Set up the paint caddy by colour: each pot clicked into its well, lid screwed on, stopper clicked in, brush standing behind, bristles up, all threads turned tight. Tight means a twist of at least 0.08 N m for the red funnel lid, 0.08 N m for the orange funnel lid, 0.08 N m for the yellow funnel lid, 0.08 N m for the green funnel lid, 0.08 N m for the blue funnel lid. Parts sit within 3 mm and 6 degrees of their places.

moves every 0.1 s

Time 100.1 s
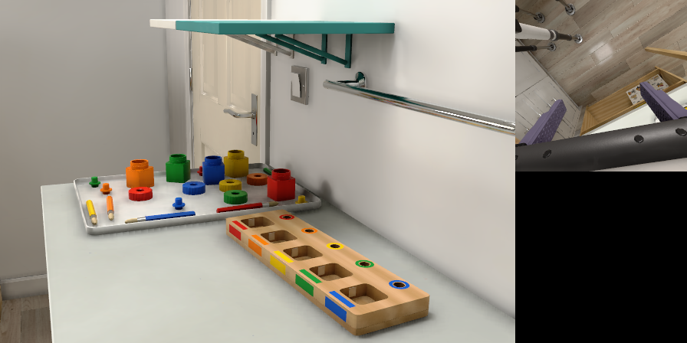C516 R348540458500600501498499600110e402525400

hold
B501501501
B503505503
B507510506
B511515508
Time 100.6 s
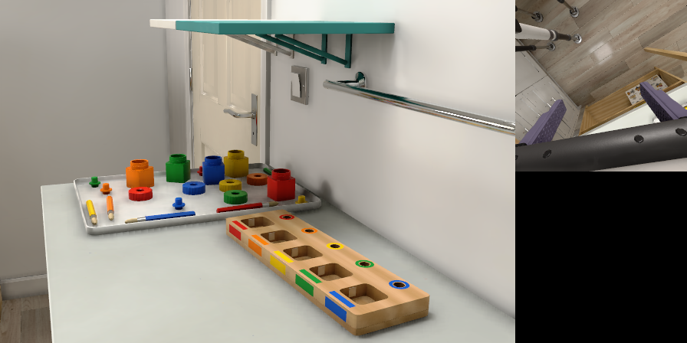C516 R348540460500600501497499600110e403525403

B514519511
B517524514
B520528517
B523532519
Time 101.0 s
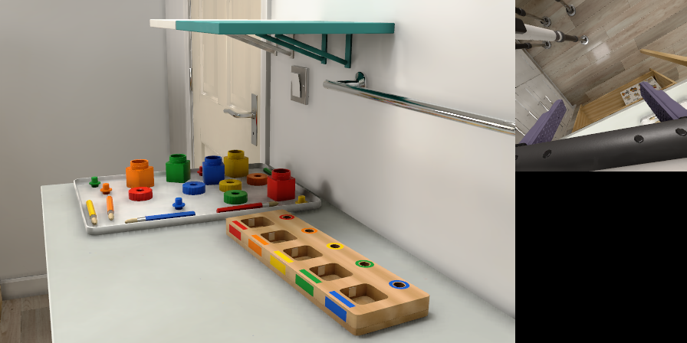C516 R351540473500600501493499600110e408525417

B525535521
B527538522
B528540523
B530542525
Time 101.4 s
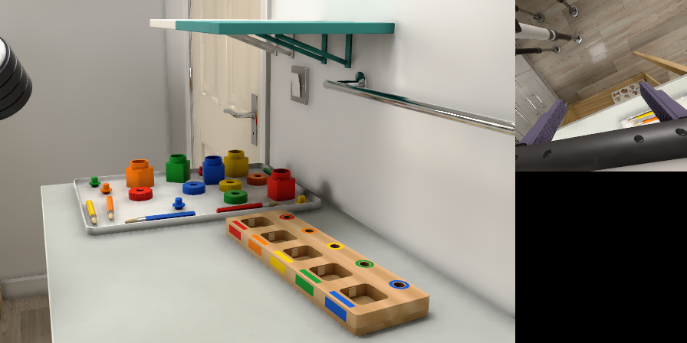C516 R354540493500600501487499599110e415525442

B531544526
B531545527
B531546527
B532545527
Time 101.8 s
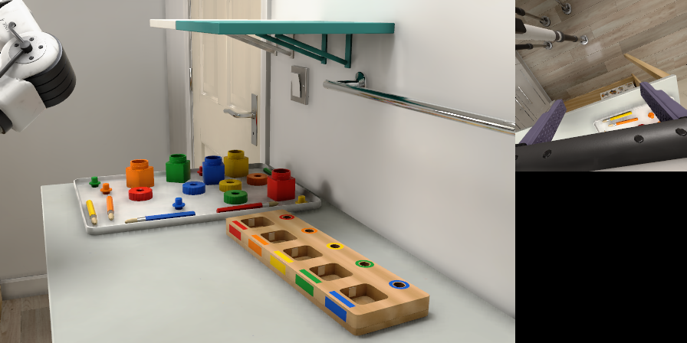C516 R356540518500600501479499598110e420525471

B532545526
B530543525
B529541524
B527539523
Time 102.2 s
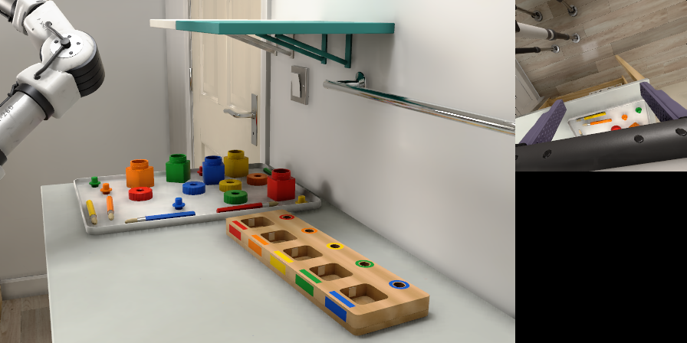C516 R356540542500600501472499596110e424525500

B525536521
B523533519
B521529517
B518525515
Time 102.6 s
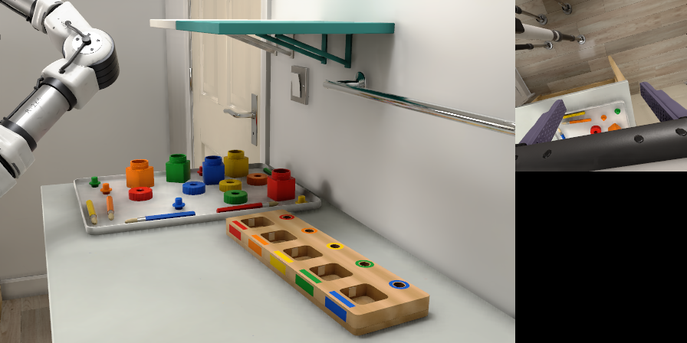C516 R355540561500600501466499594110e425525523

B515521513
B512516510
B508511507
B505506504
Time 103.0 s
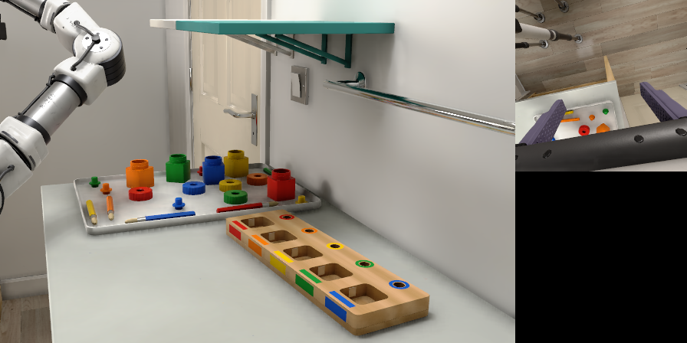C516 R354540571500600501463499593110e425525535

hold
hold
hold
hold
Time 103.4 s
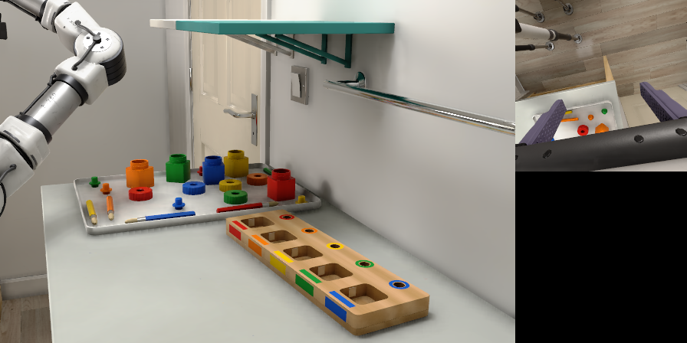C516 R354540571500600501463499593110e425525536

hold
hold
R508504501500503500496
R518510503500507500485
R532518506500512500500
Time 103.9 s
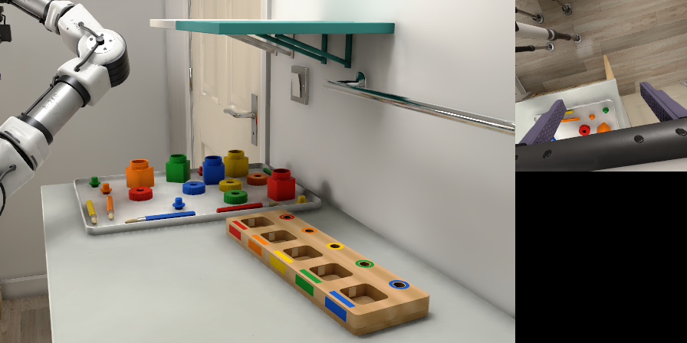C516 R357542572500600501467499595104e428526534

R544525509500517500479
R552529510500520500500
R555531510499521500491
R555531511500521500500
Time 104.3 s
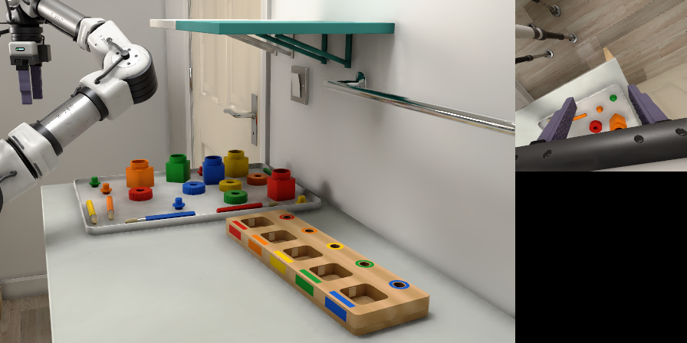C516 R378553576500600500494500600074e442533526

R555531511500521500500
R555531510500522500500
R555531510500522500500
R556531510500521499500
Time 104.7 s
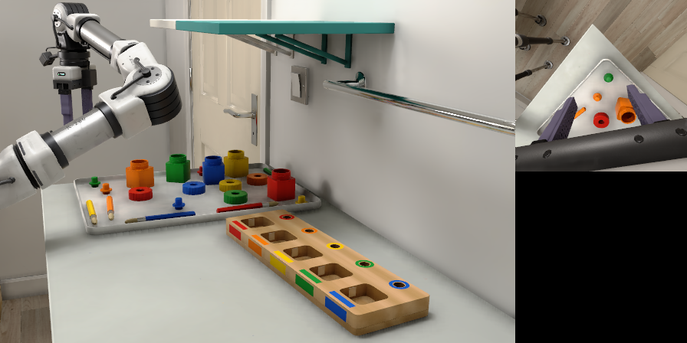C516 R401567581499600500526500597074e454541515

R555531511500521499497
R553530510500520499500
R549527509500519500500
R537521507500514500500
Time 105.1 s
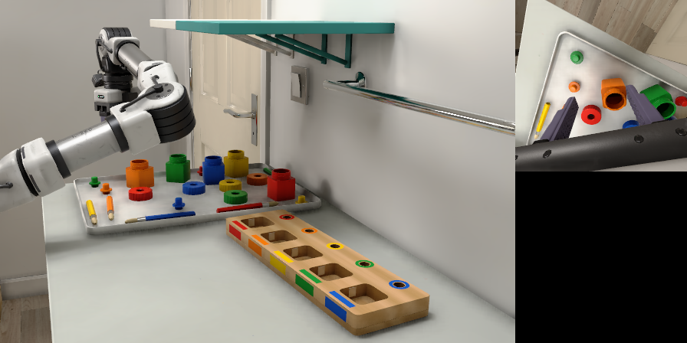C516 R423579585500600500553500585071e461548507

R524513505500509499500
R512506503500505499500
hold
hold
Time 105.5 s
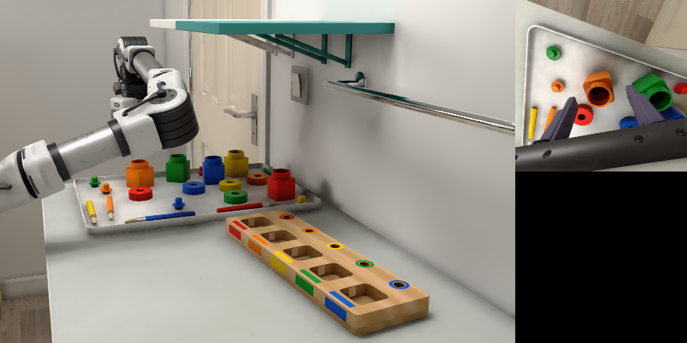C516 R430583586500600500561500579071e462549506

hold
hold
hold
R499500500
hold
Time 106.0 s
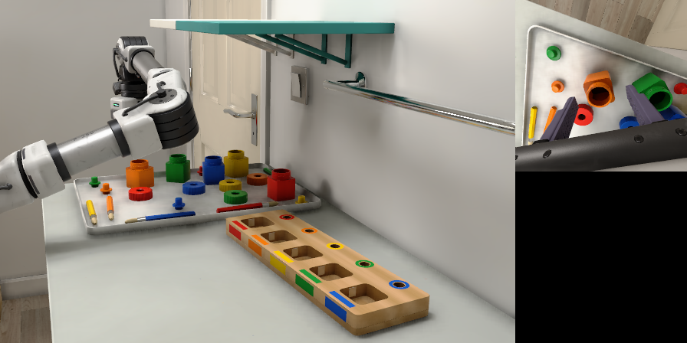C516 R430583586500600500561500579071e462549506

hold
hold
R500501498503500503500
R501503497505500506500e507505484
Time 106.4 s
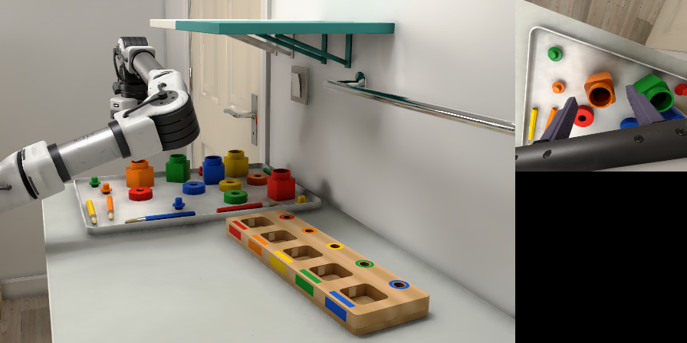C516 R430583586497600502561500580071e462550505

R502506496508500511500e510507474
R501509495510500513500
R501513496509500511500
R501517497506500508500
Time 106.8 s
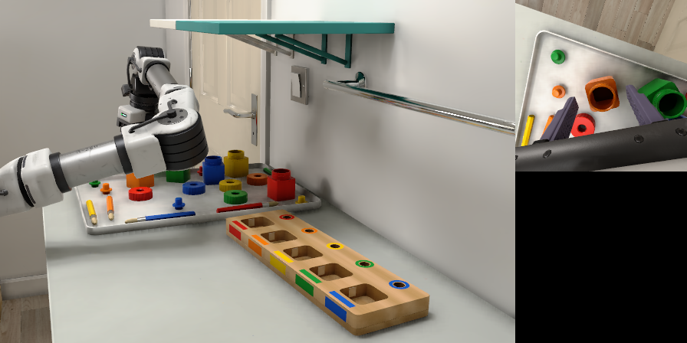C516 R430588584482597514561499580071e467556494

R500520499503500504500
R500520499
R499516500
R500510500
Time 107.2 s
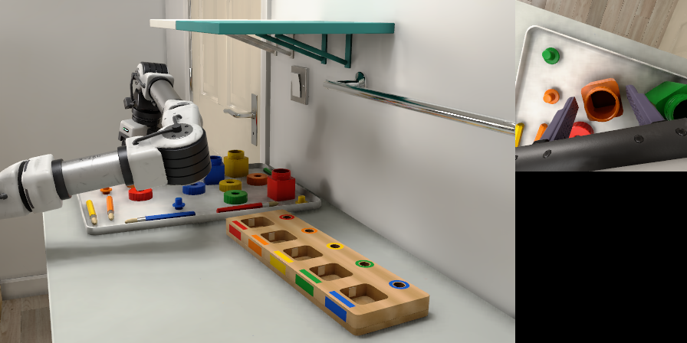C516 R430595584480597516561500579071e469562492

R500505500
hold
hold
R500500500500500500471
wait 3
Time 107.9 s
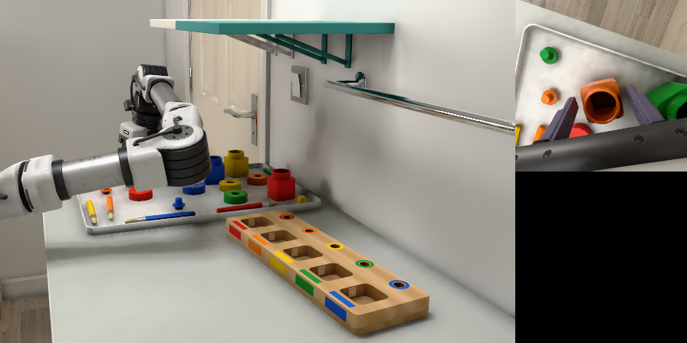C516 R430596584480597516561500579070e469563491

hold
hold
hold
hold
R500500500500500500491
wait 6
R501500500
hold
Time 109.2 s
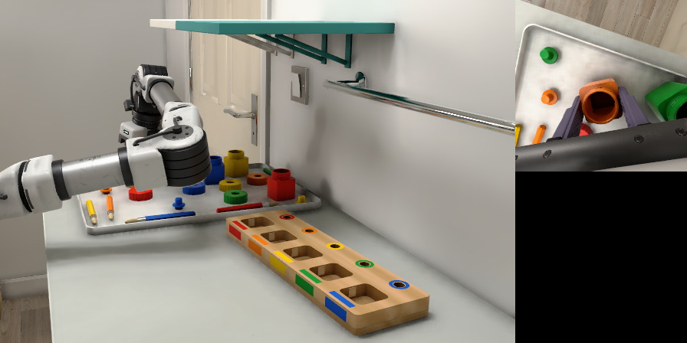C516 R430596584480597516561499579049e469563491

hold
hold
R500494500
R501487499
R505480493500501500500
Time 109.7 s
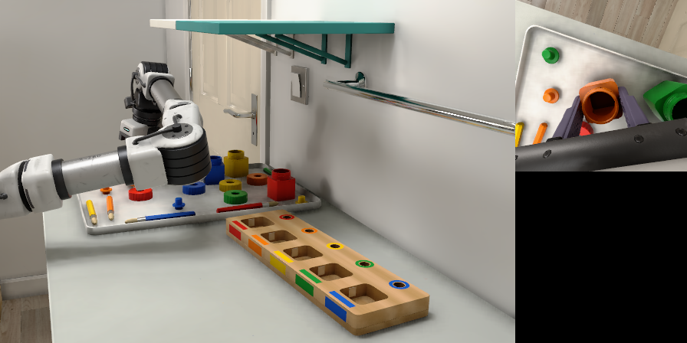C516 R431593584480597516561500579049e469561492

R512478484500502500500
R523483471500504500500
R532490461500505500500
R537495454499506500500
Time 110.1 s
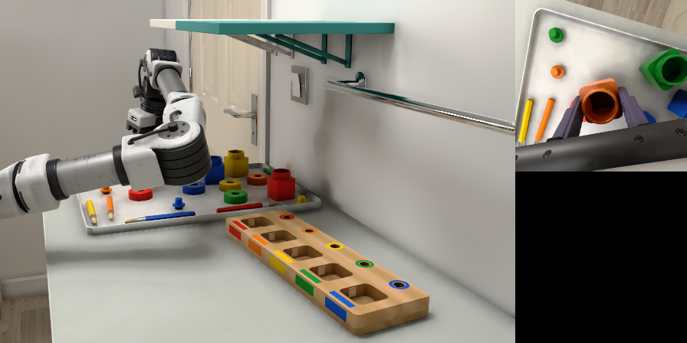C516 R440586573481597518565499576049e470560479

R539497451499506501500
R539498450499506500500
R540498451500506500500
R540498451500506500500e487495450
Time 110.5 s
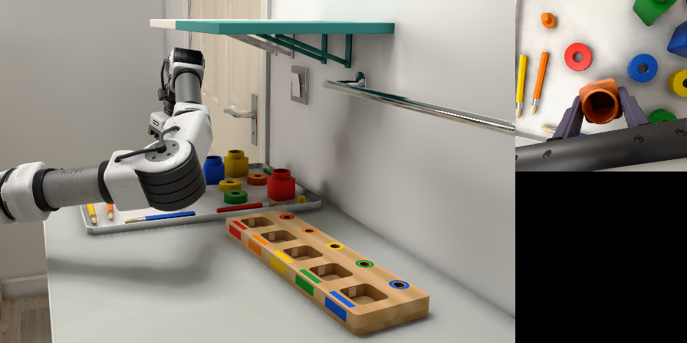C516 R456585552482597519571499570049e468563458

R540498451499506500500e484492451
R540498451499506500500e483493457
R541499451500507500500e480490459
R541499451500507500500e480493462
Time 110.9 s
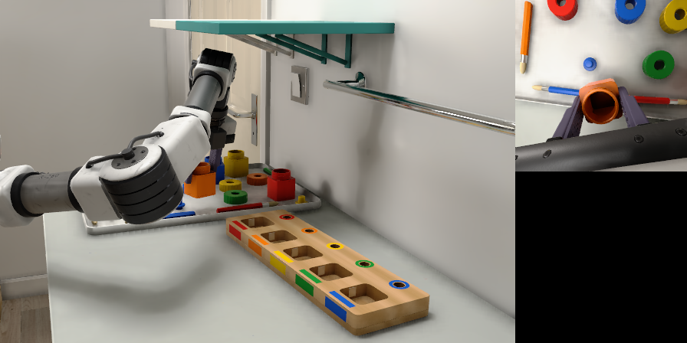C516 R474585531484597520577500563049e461560438

R540499451500506499500e481492469
R541500451500506499500e481490473
R541499450500507500500e483494477
R540499450500507500500e488500483
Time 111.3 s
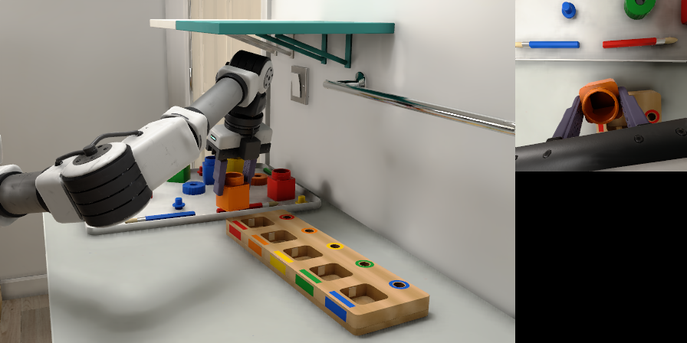C516 R491584510486596522583500556049e453557426

R540500452500506500500e487491486
R538501455499506499500e489489490
R533502459499505499500e492494493
R524504471500503499500
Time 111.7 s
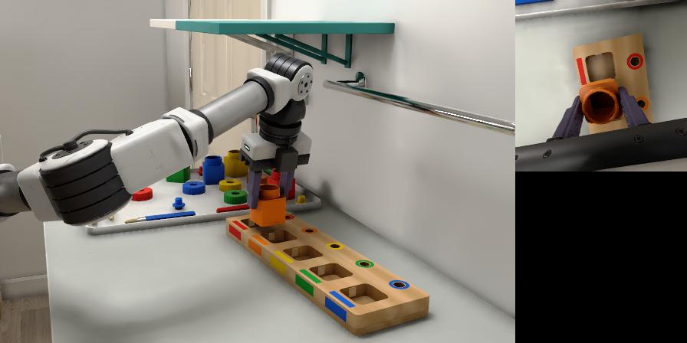C516 R507585491487597523587500548049e449555421

R514504483500502500500
R506502494
hold
hold
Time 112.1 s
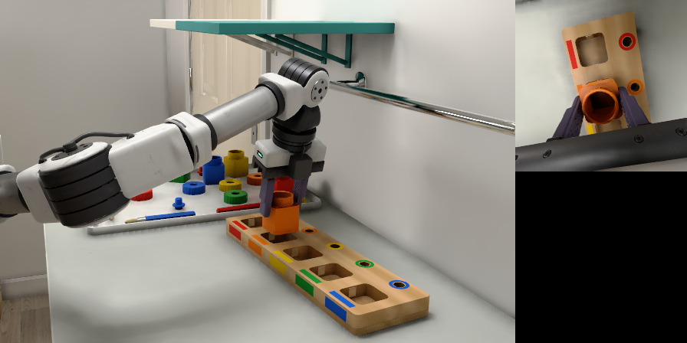C516 R511586487488596523588500547049e449555421

R499500500
hold
hold
R500501500
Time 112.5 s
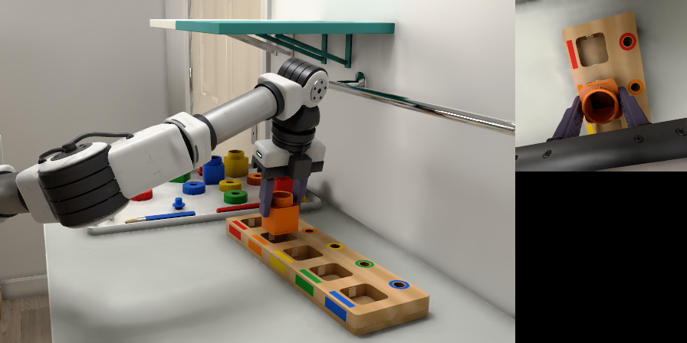C516 R511586487488597523588500547049e449555421

hold
R499502499500501499500
R499503499
R499504499
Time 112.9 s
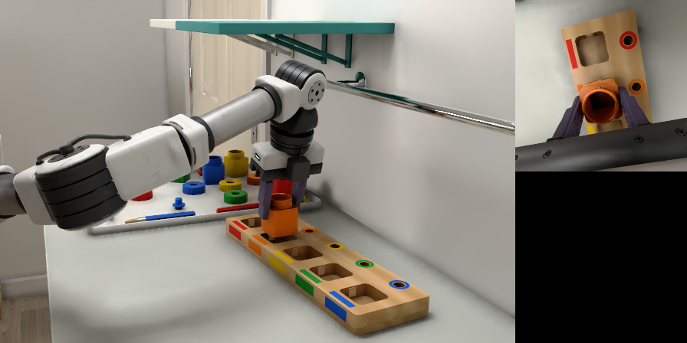C516 R510587487489597523589499546049e448556420

R499506499
R499509499
R500512500
R500514500
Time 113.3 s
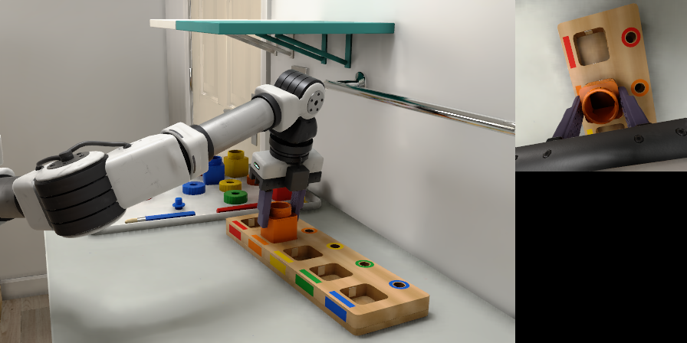C516 R510591486489597523589499546049e448558419

R500514500
R499514500
R499514501
R499517502
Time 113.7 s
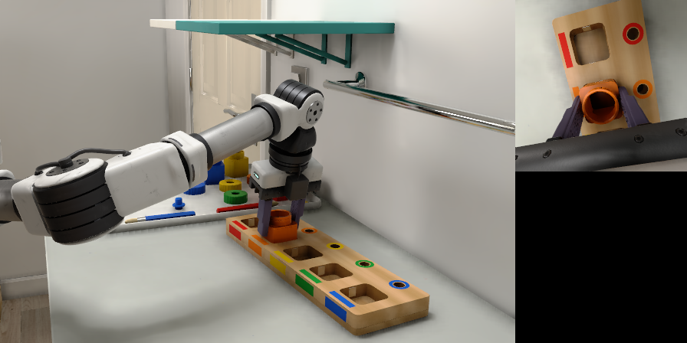C516 R510594486489597523589499546049e448560418

R498520502
R498522502
hold
hold
R499511501
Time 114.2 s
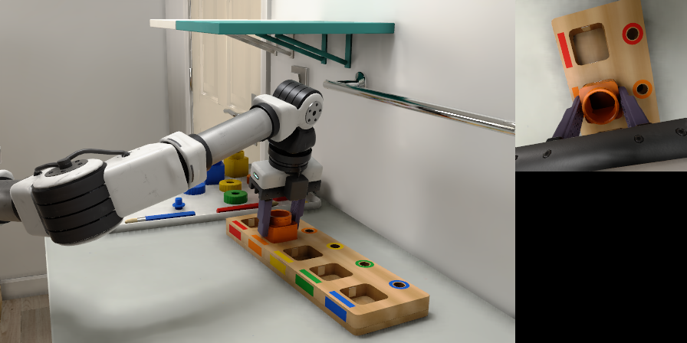C516 R510594486490597524589498546049e448560418

R499502500
R499499500
R499497500
hold
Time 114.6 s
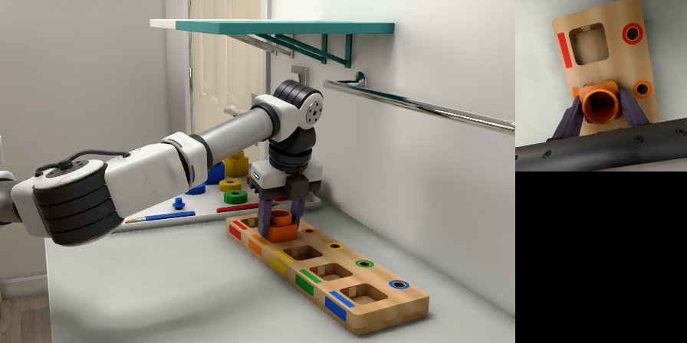C516 R510594486490597524589498546049e448560418

hold
hold
R499499500
R499500500500500501515
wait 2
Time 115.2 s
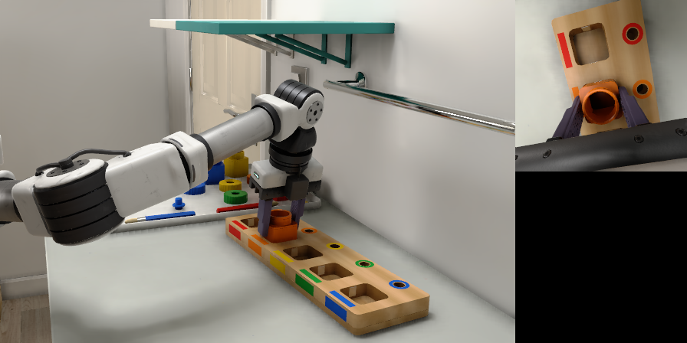C516 R510594486490597524589498546049e448560418

hold
R500501500
hold
hold
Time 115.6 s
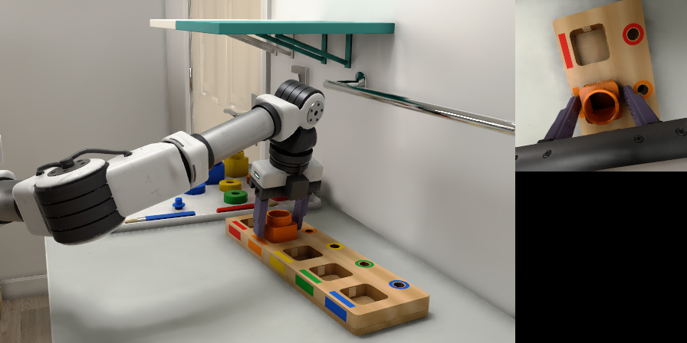C516 R510594486489597523589499546064e448560418

hold
R499496503
R497492508499501500500
R490489520498504500500
R483489532497506500503
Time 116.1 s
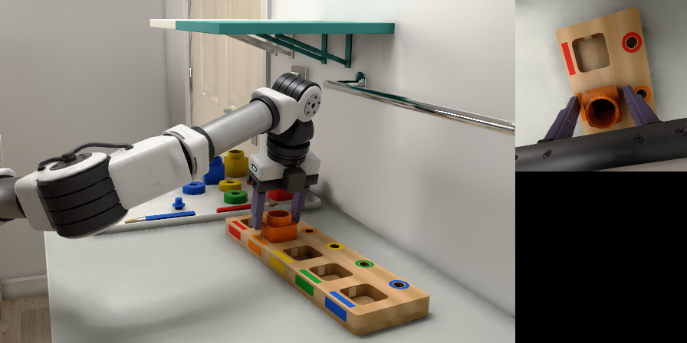C516 R508591490489597522590500544064e449557420

R477492544496508500500
R474495551496509501505
R473497554496510501500
R473497554496510501500
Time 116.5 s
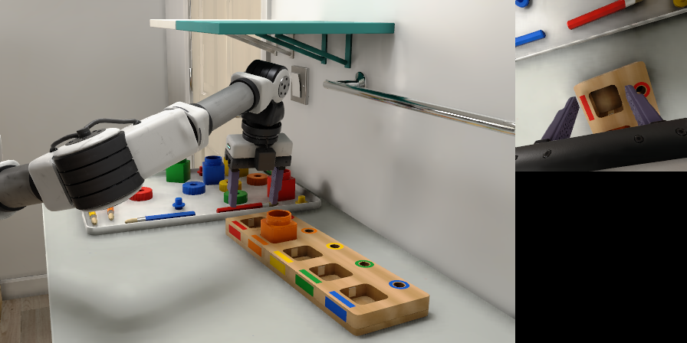C516 R498589511491598518595503532069e452551428

R472497554496510500500
R472498554496511500500
R472498554496511500500e515491538
R472498554496510500503e517497542
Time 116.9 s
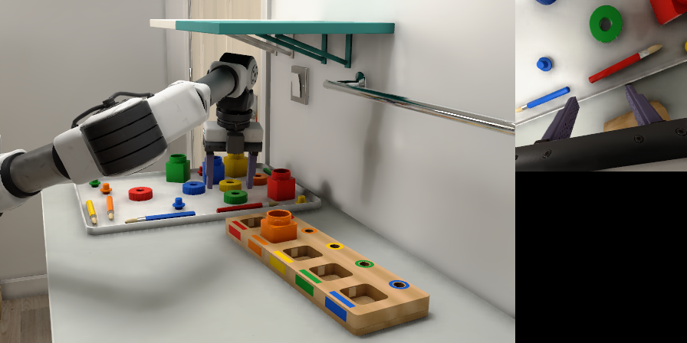C516 R485587534494599513599504517069e458544442

R472498554497510500500e516498545
R473498554497510499500e515501549
R473498554496510499500e510497552
R473498554496510499500e504490554
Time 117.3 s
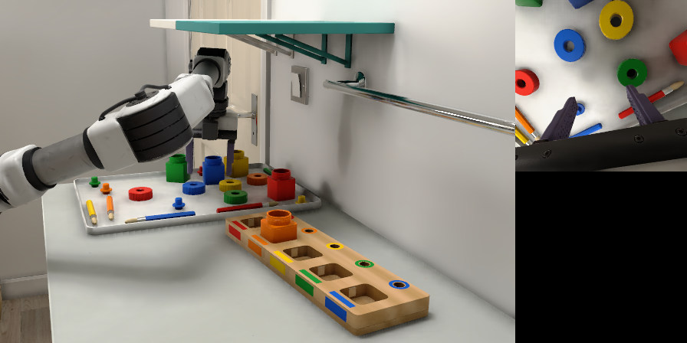C516 R474587557496600508600504502072e464544463

R472496554497510499500e504498557
R472496554497510499500e502503559
R473497555497510499500e495499560
R474497554497510498500
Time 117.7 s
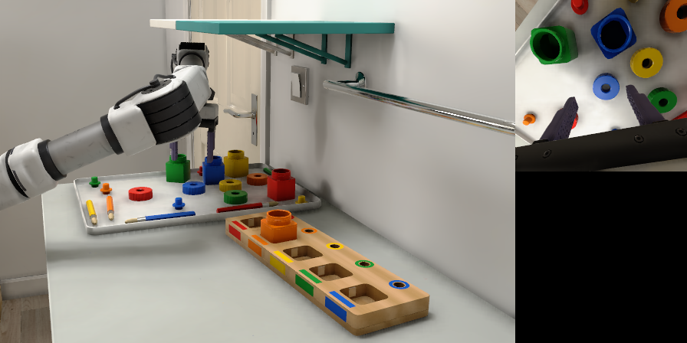C516 R462585579498600503599503487072e464542488

R475498549498509498500
R479500542498508498500
R486502528499506499500
R493503516
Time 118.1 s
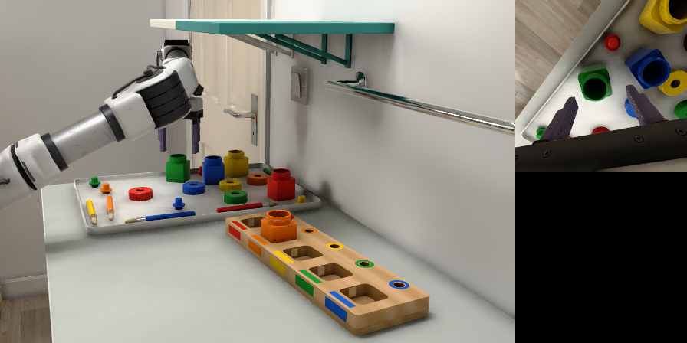C516 R452585597500600500597500475072e457541508

R498503506500501500500
hold
hold
hold
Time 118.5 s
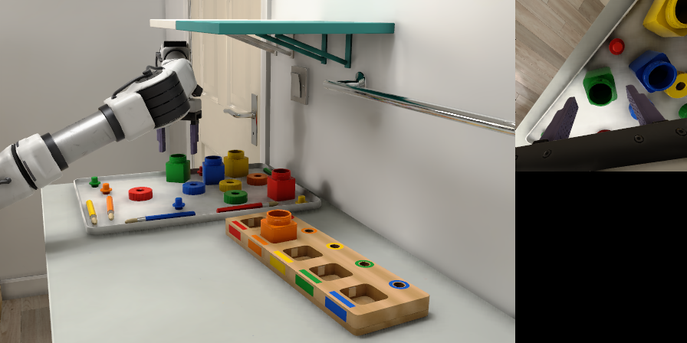C516 R452586599500600499597500474072e457541509

R500505500
R499512500
R499520500
R500523500501500500500
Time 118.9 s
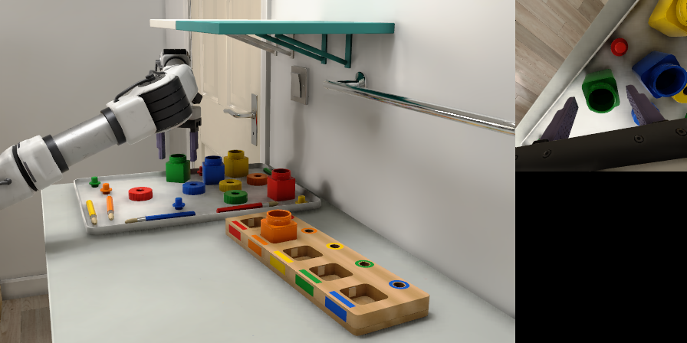C516 R451592599500600500597500475072e458543509

R500520499
R500514500
R500507500
hold
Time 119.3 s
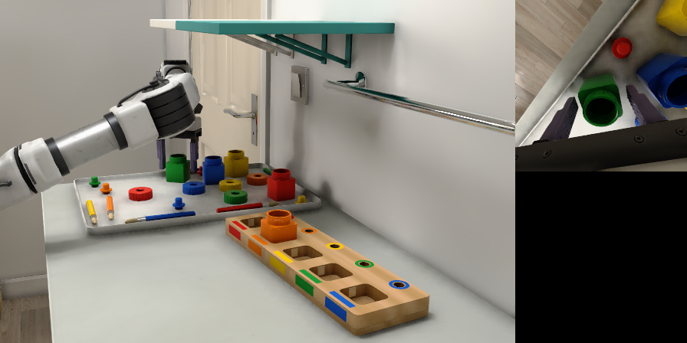C516 R451597599500600500597500474072e459546508

hold
R500499500500500500470
hold
hold
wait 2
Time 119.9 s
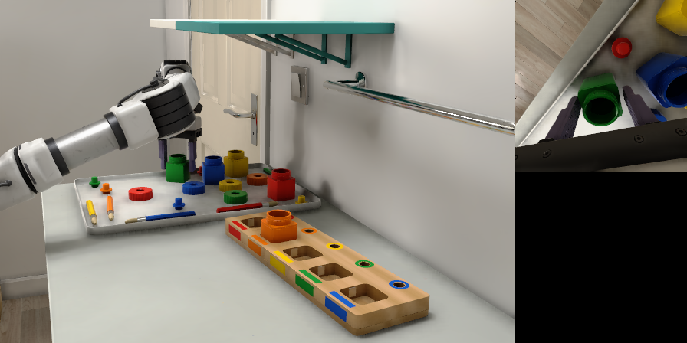C516 R451597599500600500597500474055e459546508

hold
hold
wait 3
R500495500500500500490
R501488498500499500500
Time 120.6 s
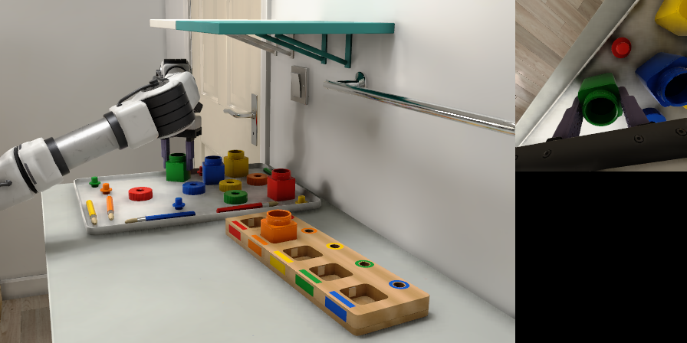C516 R451596598500600500597500475049e459546508

R503482489500498500500
R507480477500497500500
R511484461500495500500
R514489449500494500500
